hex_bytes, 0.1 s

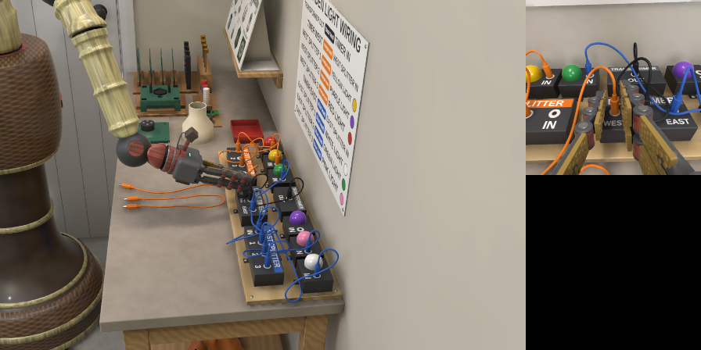R -11 755 1246, 93 34 14, 16 -2 -99, 19. Base. Camera 831, 2 51 86, 100 -5 0

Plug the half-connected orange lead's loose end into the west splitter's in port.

8057FD79F800800800DBA800800800
